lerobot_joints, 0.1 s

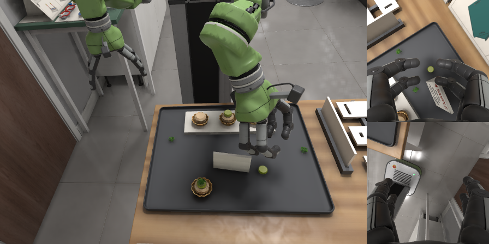R joints 3 -43 89 72 105 165 166, 400 -217 986, 0 0 -100, 42 -91 0, 126, tips 18 -74 147, 18 74 147, -18 74 147, -18 -74 147. L joints -12 10 56 42 111 122 -67, 629 195 980, 24 40 -88, 86 -51 0, 26, tips 18 21 131, 18 -21 131, -18 -21 131, -18 21 131. Torso joints 752. Base. Camera 961 86 1413, -66 -15 -73, -12 99 -10
{"right_j1.pos": 3.5, "right_j2.pos": -42.7, "right_j3.pos": 89.1, "right_j4.pos": 72.1, "right_j5.pos": 104.9, "right_j6.pos": 165.0, "right_j7.pos": 166.3, "right_grip.pos": 100, "right_thumb_x.pos": 18.4, "right_thumb_y.pos": -73.8, "right_thumb_z.pos": 146.7, "right_index_x.pos": 18.4, "right_index_y.pos": 73.6, "right_index_z.pos": 146.7, "right_middle_x.pos": -18.4, "right_middle_y.pos": 73.6, "right_middle_z.pos": 146.7, "right_ring_x.pos": -18.4, "right_ring_y.pos": -73.6, "right_ring_z.pos": 146.7, "left_j1.pos": -12.0, "left_j2.pos": 10.2, "left_j3.pos": 56.4, "left_j4.pos": 42.4, "left_j5.pos": 111.4, "left_j6.pos": 121.8, "left_j7.pos": -67.3, "left_grip.pos": 21, "left_thumb_x.pos": 18.4, "left_thumb_y.pos": 20.7, "left_thumb_z.pos": 130.7, "left_index_x.pos": 18.4, "left_index_y.pos": -21.2, "left_index_z.pos": 130.9, "left_middle_x.pos": -18.4, "left_middle_y.pos": -21.2, "left_middle_z.pos": 130.6, "left_ring_x.pos": -18.4, "left_ring_y.pos": 20.9, "left_ring_z.pos": 130.6, "t1.pos": 751.5, "forward.pos": 0.0, "left.pos": 0.0, "turn_left.pos": 0.0}

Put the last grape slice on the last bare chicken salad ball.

{"right_j1.pos": 3.5, "right_j2.pos": -42.8, "right_j3.pos": 89.3, "right_j4.pos": 72.1, "right_j5.pos": 104.9, "right_j6.pos": 165.0, "right_j7.pos": 166.2, "right_grip.pos": 100, "right_thumb_x.pos": 18.4, "right_thumb_y.pos": -73.8, "right_thumb_z.pos": 146.7, "right_index_x.pos": 18.4, "right_index_y.pos": 73.6, "right_index_z.pos": 146.7, "right_middle_x.pos": -18.4, "right_middle_y.pos": 73.6, "right_middle_z.pos": 146.7, "right_ring_x.pos": -18.4, "right_ring_y.pos": -73.6, "right_ring_z.pos": 146.7, "left_j1.pos": -11.3, "left_j2.pos": 14.6, "left_j3.pos": 47.4, "left_j4.pos": 41.0, "left_j5.pos": 114.7, "left_j6.pos": 115.5, "left_j7.pos": -58.0, "left_grip.pos": 20, "left_thumb_x.pos": 18.4, "left_thumb_y.pos": 20.7, "left_thumb_z.pos": 130.7, "left_index_x.pos": 18.4, "left_index_y.pos": -21.3, "left_index_z.pos": 130.8, "left_middle_x.pos": -18.4, "left_middle_y.pos": -21.2, "left_middle_z.pos": 130.7, "left_ring_x.pos": -18.4, "left_ring_y.pos": 20.4, "left_ring_z.pos": 130.2, "t1.pos": 751.6, "forward.pos": 0.1, "left.pos": -0.1, "turn_left.pos": 0.0}
